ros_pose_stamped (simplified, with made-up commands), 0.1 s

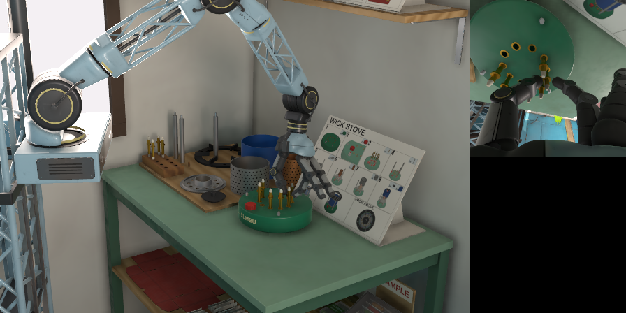R 704 173 909, -11 -20 -97, 78 -63 4, 18, tips 0 -22 176, 30 121 160, 0 19 178, -30 121 160. Base. Camera 386 -1726 1717, 7 94 -34, 100 -8 1
pose: {position: {x: 0.7036, y: 0.1734, z: 0.9090}, orientation: {x: 0.897, y: 0.426, z: -0.094, w: 0.068}}
gripper: {position: 0.0175}
thumb: {thumb_x: 0.0000, thumb_y: -0.0220, thumb_z: 0.1762}
index: {index_x: 0.0303, index_y: 0.1214, index_z: 0.1598}
middle: {middle_x: 0.0000, middle_y: 0.0188, middle_z: 0.1780}
ring: {ring_x: -0.0303, ring_y: 0.1212, ring_z: 0.1597}
base: {forward: 0.0000, left: 0.0000, turn_left: 0.000}

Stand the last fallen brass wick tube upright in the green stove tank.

pose: {position: {x: 0.7037, y: 0.1735, z: 0.9090}, orientation: {x: 0.897, y: 0.426, z: -0.094, w: 0.068}}
gripper: {position: 0.0071}
thumb: {thumb_x: 0.0000, thumb_y: -0.0167, thumb_z: 0.1762}
index: {index_x: 0.0303, index_y: 0.1248, index_z: 0.1569}
middle: {middle_x: 0.0000, middle_y: 0.0141, middle_z: 0.1780}
ring: {ring_x: -0.0303, ring_y: 0.1247, ring_z: 0.1567}
